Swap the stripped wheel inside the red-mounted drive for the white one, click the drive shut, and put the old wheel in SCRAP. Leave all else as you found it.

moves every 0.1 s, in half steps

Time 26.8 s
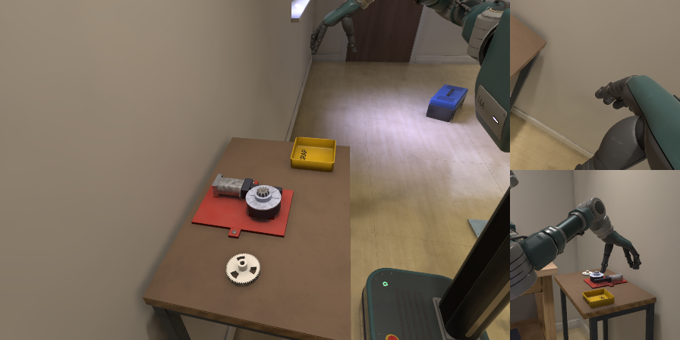C538 R558572487500600500403500523096t515488623i521606624m504606625r487607622l472604602e655549507

R503498497
hold
Ri501500500r500489501l500498501
Ri502500500m501500500r500458494l502476507
R500500497m502500500r502436467l506446496
Rm502500500r503447447l507438468
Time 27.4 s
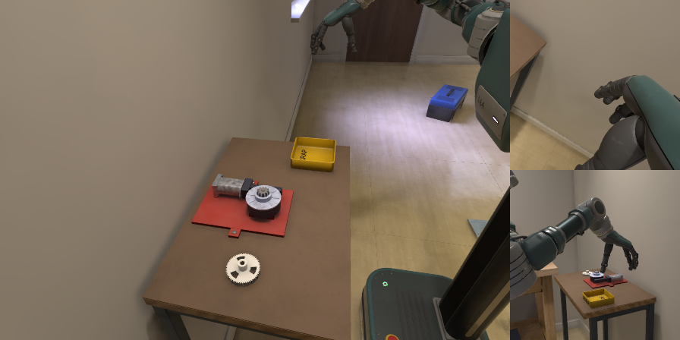C538 R558572487500600500403500523096t515488623i523605624m505606625r488552605l476565606e655549508

Ri501500500r502475452l504460454
hold
Rl501500485
Ri500498501r500500498l501500494
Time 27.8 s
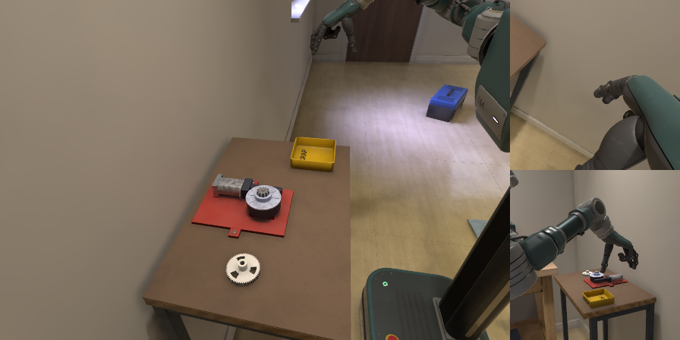C538 R557572487500600500403500523096t515488623i524605624m506606625r490540567l478539564e655549508

R498500490t500506501i500491501m500494500l501500496
R493502480500498500500t500511501i500486501m500488500
R483506463t500511501i500488500m500488500
R470512440500496500500t500512500i500490499m500488500
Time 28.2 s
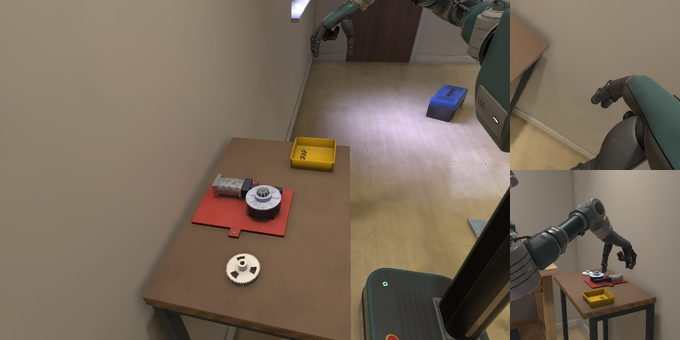C538 R556573483500600500402500522082t515497624i523592626m506596625r490540567l479539560e652549508

R458516421t500513500i500489500m500488500
R454518411500496500500t500513500i500495500m500488500
R452520404500496500500t500506500i500494500m500495500
R453522403500496500500t500504500m500495500
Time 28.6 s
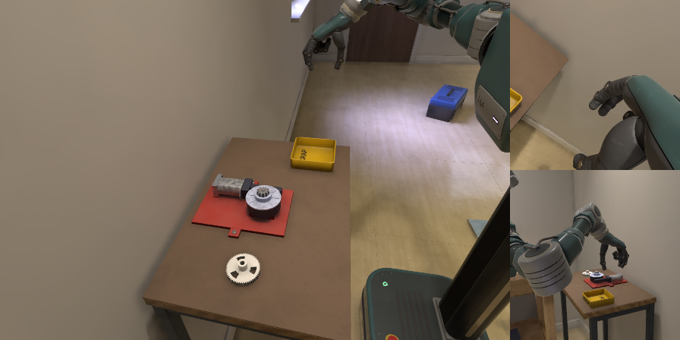C538 R545577466500600500402500519057t515511624i523583625m506583625r490540567l479539560e632551510

R453520403500496500500t500506500i500496500r500501499e389508488
R452520404500496500500t501521497i499489499m500489498r500500497l500500498e393504481
R451518406501496501500t500504500i500498500m500498500r500500499l501500500
R452520404501496501500t500495500i500502500m500501500r500500501l500500501
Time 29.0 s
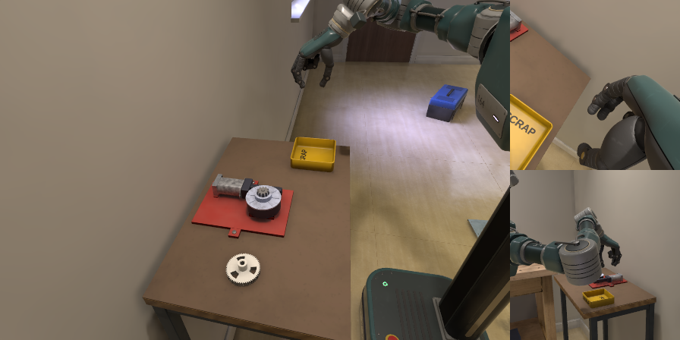C538 R534581445500600500401500516036t516524623i523575625m506576624r490540565l479539559e607553506

R452522404500496500500l500500501
R452520404499496501500
R452520404499496501500t500498500
R452520404500496500500
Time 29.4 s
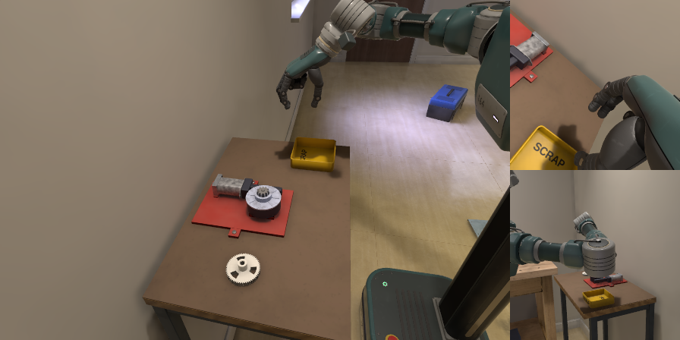C538 R523586425500600500401500513052t515513624i523580625m506580625r490540566l478539560e584556494

R452520404500496500500
R452520404499496501500
R452522404500496503500
R453524406501496501500
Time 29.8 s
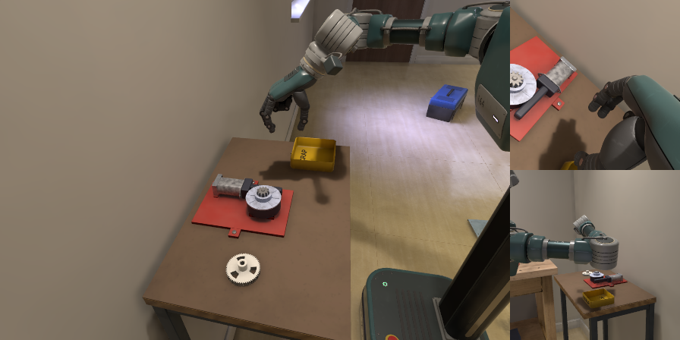C538 R512591405500600500401500510052t515513624i523580625m506580625r490540566l478539560e568558478

R453526406500496500500
R453530409499496501500
R460532423499496501500
R469532436499496501500
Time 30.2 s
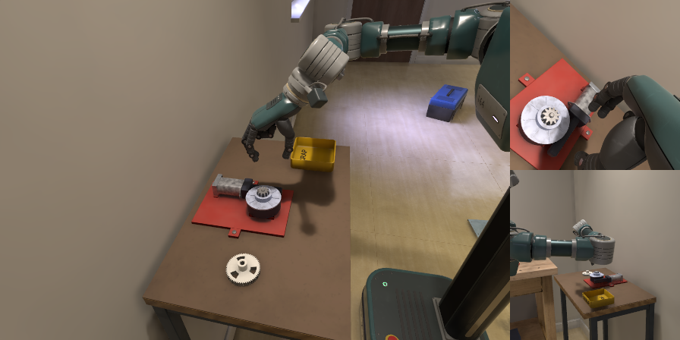C538 R502598386501600500400501507052t515513624i523580625m506580625r490540566l478539560e557560461

R480528457499496501500
R491524478
R497514492
hold
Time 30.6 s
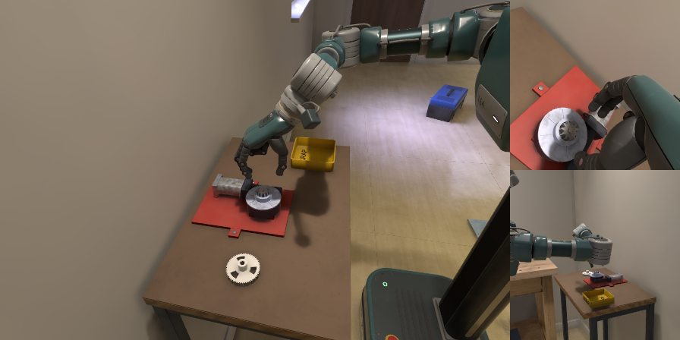C538 R498603380500600500400500505052t515513624i523580625m506580625r490540566l478539560e555562456

hold
R503500497
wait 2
R504500496
hold
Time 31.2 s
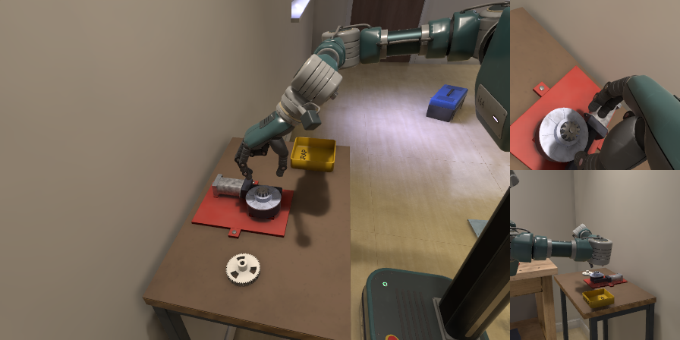C538 R499603380500600500400500506052t515513624i523580625m506580625r490540566l478539560e555562456

hold
hold
R500504492
R496512483
R496530483
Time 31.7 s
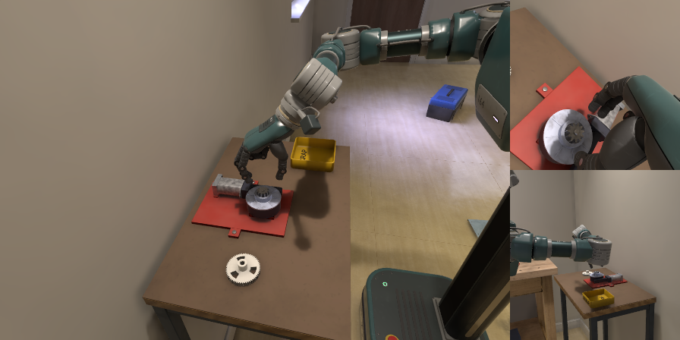C538 R498605378500600500400500505052t515513624i523580625m506580625r490540566l478539560e555563454

R497546486
R498544493
R501534496t500503500i500497500m500497500
R501524499t500505500i500495500m500495500
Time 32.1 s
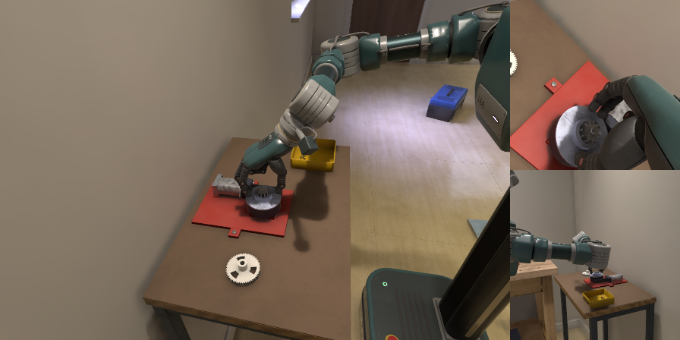C538 R498614377500600500400500505050t515514624i523579625m506579625r490540566l478539560e555567453

R501514499t500505500
R503508500t500505500i500495500m500495500
Rt500504500i500496500m500495500
Rt500504500i500496500
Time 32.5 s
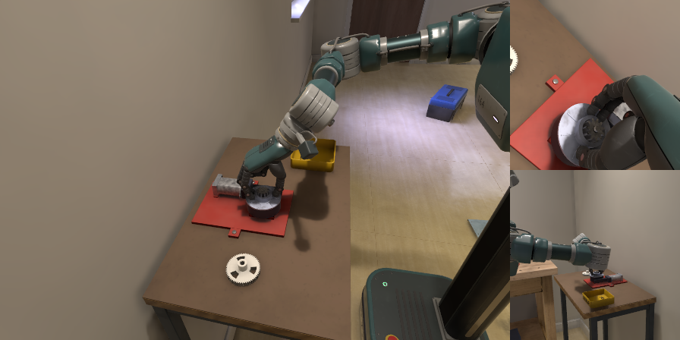C538 R498615377500600500400500506038t515520624i523573625m506573625r490540566l478539560e555568453

Rt500503500i500496500m500499500
Rt500504500i500496500m500501500
R503500497i500501500
Rt500506499i500497499m500496499r500500499
Rt502521494i499489497m500488496r500500497l501500498
Rt503534488i498481495m500481494
Rt503527491i498485496m500486495r500500497l501501497
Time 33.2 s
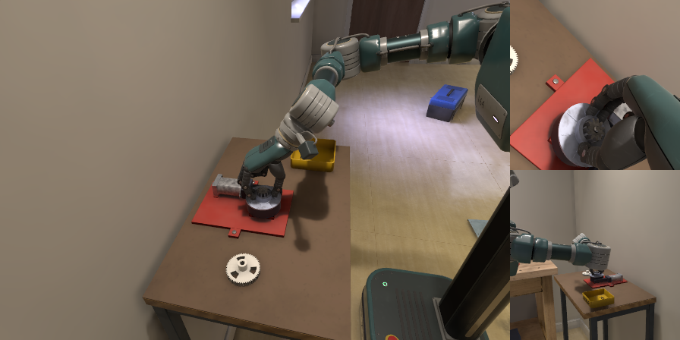C538 R498615377500600500400500505031t515524624i524570625m506571625r490540564l479539558e555568453

Rt503527491i498485496m500485495r500500497
Rl501500497
R501496499r500500497l500500498
R501490499r500500497l500500498
R501486499
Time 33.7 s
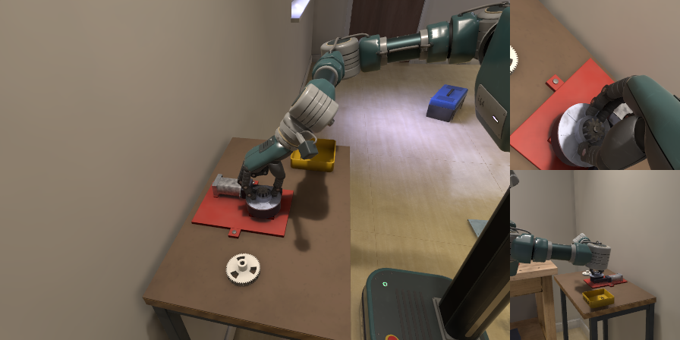C538 R498615377500600500400500505031t515524624i524570625m506571625r490540560l479540555e555568453

R501482499t503531488i498483495m499484494r500501497l500501498
R501478499t504535486i498481495m499482493l500501498e497498497
R503478497t505539483i497479493m499480492l500501498
R503490497t503531488i497483495m500483494r500501498l500501498
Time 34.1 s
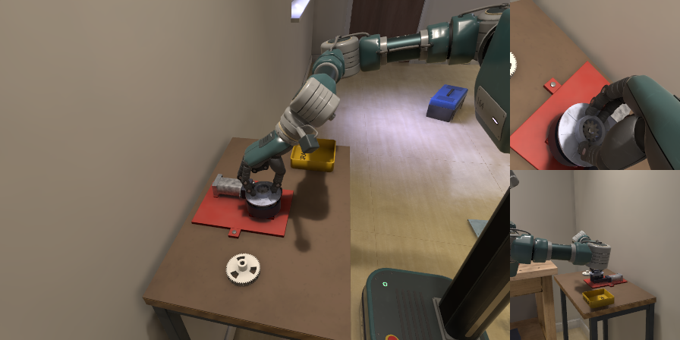C538 R498611377500600500400500505030t516525624i524570625m505571625r490541557l478541552e555567453

Rt503526491i498485496m501486495
Ri498485496r500501499l500501499
Rt502527491r499502499
hold
R501500499
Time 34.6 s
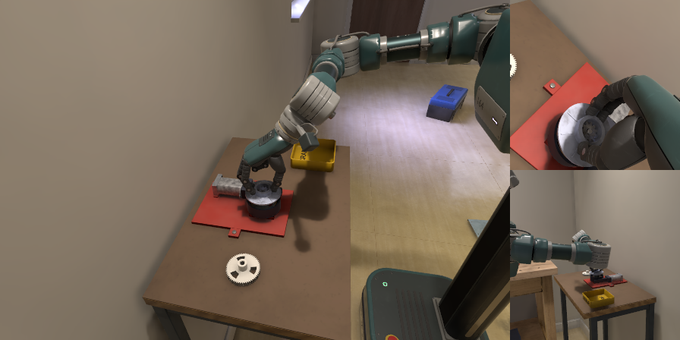C538 R498611377500600500400500506031t516524624i524570625m506571625r490543556l478542551e555567453

hold
R500500500
hold
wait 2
R501492499t502525492i498486497m500487496
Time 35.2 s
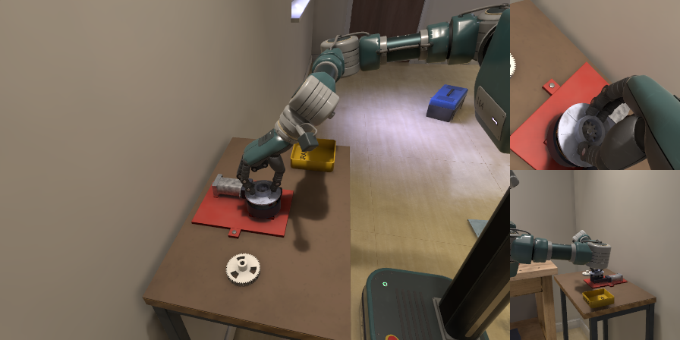C538 R498611377500600500400500506031t516524624i524570625m506571625r489543556l478542551e555567453

R501486499t501524493i498487497m500488496
R501476499t501523493
R506472497t501522494i498488497
R518474495t501522494m500489497
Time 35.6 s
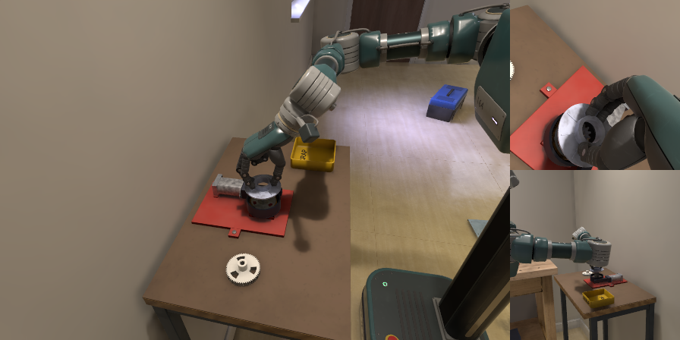C538 R498606377500600500400500506032t515524624i524570625m506571625r489543556l478542551e555565453

R535480491t501521494
R559486486
R578494480
R588504478e501512499
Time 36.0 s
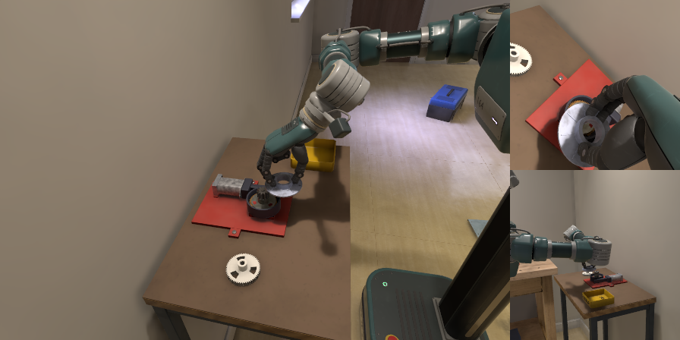C538 R512604374500600499400500506032t515524624i524570625m506571625r489543556l478542551e555563454

R588514478t502524493i498487497m500488496e501520493
R574536481501498499500t503527492i498486496m500486495e502530491
R556558486t503529490i498484495m500485494
R534570490t502526492i498486496m500487495
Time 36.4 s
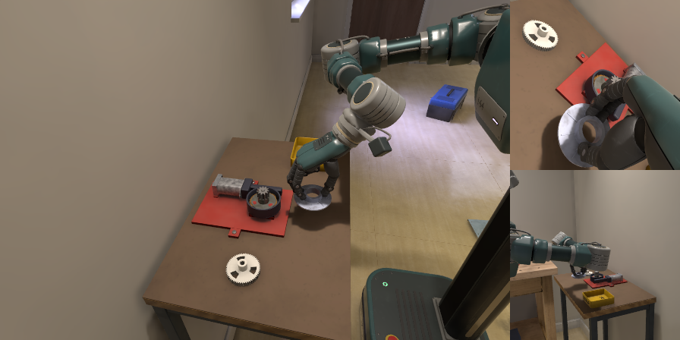C538 R526613371500600500400500505031t515524624i524570625m506571625r489543556l478542551e555570452

R517566494t502520495i499489498m500490497
R506552497
R501536499t502521494
R501522499i498489497
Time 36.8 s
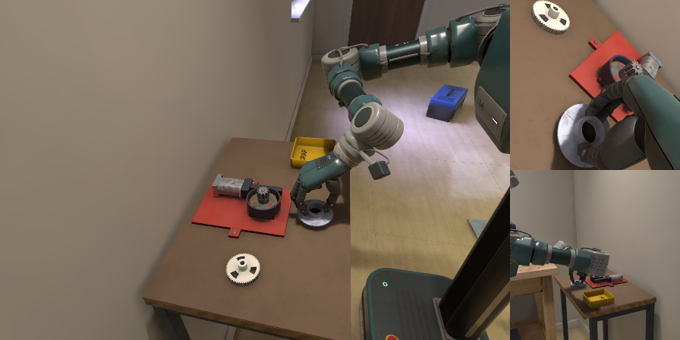C538 R527624370500600500400500505032t516524624i524570626m506571625r489543556l478542551e557575452

R501516499t501516496i498492498m500492498
R501508499t500505499i499497499m500497499
Rt500499500i500501500m500501500
R501500499t500499500
Rt500499500i500502500m500502500
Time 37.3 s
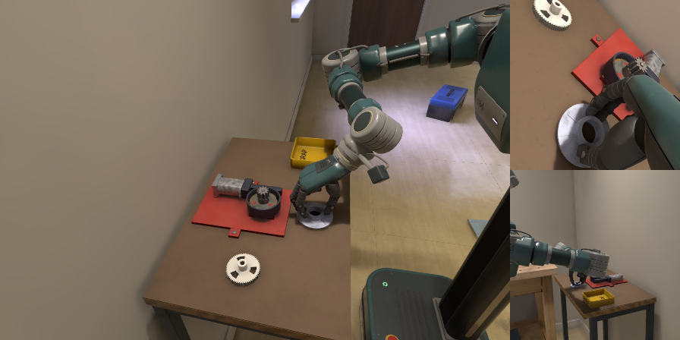C538 R527625370500600500400500505036t515521624i524572626m506573625r489543556l478542551e557576452

Rt500498500i500502500m500502500
Rt500494500i500507500m500506500r500499501l500499501
Rt500491500i500509500m500509500r500499502l500500503
R501496499t500493500m500506500r500498506l500499504
R501482499r500499504l501498506
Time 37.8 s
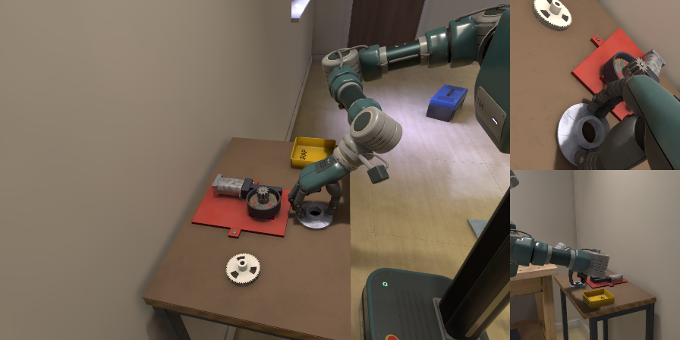C538 R527625370500600500400500505052t515514624i524580626m506581626r490542558l478542553e557576452

R501462499t500506500i500495500m500495500r500499508l501497506
R499440499i500495500e493474499
R489428500i500495500m500495500e492466500
R472426504t500503500l501500501e492460503
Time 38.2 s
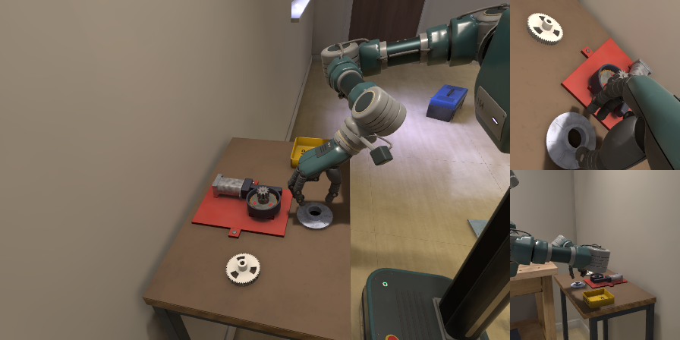C538 R526614371500600500400500505042t515519624i524576626m506576625r490541566l478539559e555570452

R451438509t500499500e495464506
R430462514t500503499i499497499m500497499e499476510
R417486516t499500500i500499500m500499500e500486508
R416498518i500499500e500494503
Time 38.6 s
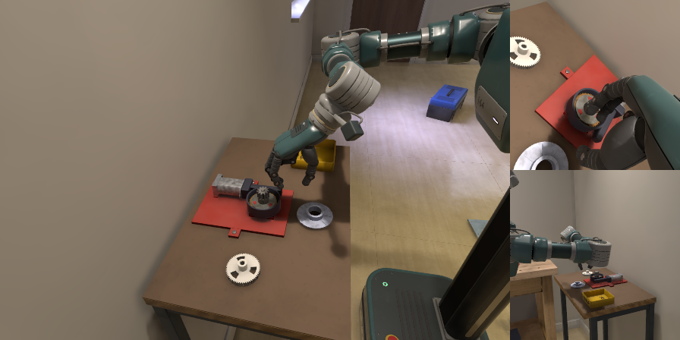C538 R512605374501600500400501505038t515521624i524574625m506574625r490541566l479539560e555564454

R423506516t500499500
R443518512
R464530507
R485536502
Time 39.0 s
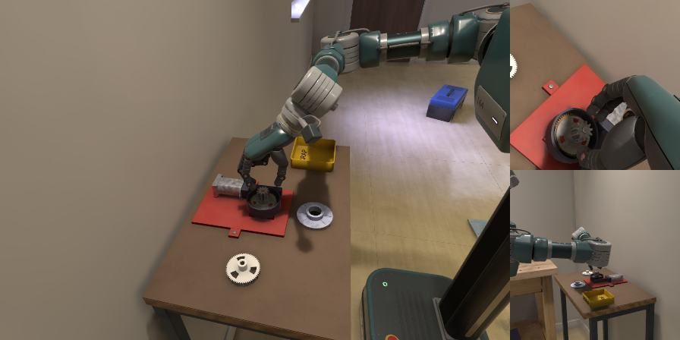C538 R498609377501600500400501505040t515520624i524574625m506574625r490541566l479539560e555565453

R497534497t500503501i500496500m500496500
R503528497t500504501i500495500m500495500
R503516497t500504500i500495500m500495500
R501508499t500505500i500495500m500495500
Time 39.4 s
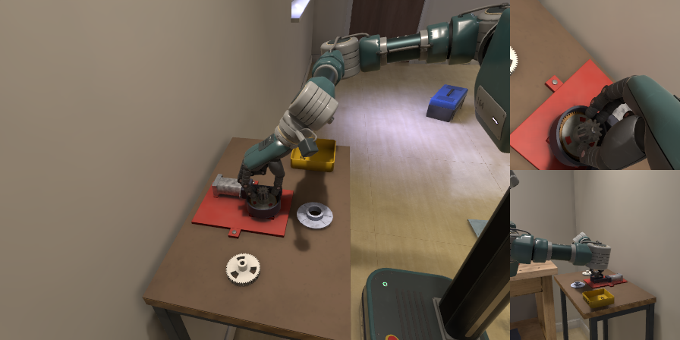C538 R498614377500600500400500505032t515523625i524569625m506570625r490541566l479539560e555568453

Rt500505500i500495500m500495500
Ri500495500m500495500
Rt500505500i500495500m500495500
Rt500505500i500495500m500497500
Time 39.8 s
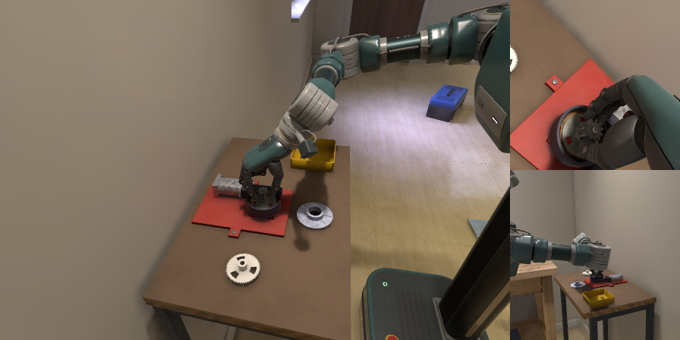C538 R498615377500600500400500505023t515527625i524564626m506565626r490541566l479539560e555568453

Rt500506498i499497499m500497498
R501498499t501514496i499494498m500494497r500500497l500501498
R501492499t502521492i498491496m500490495l501500497
R501482499t502522493i498490497
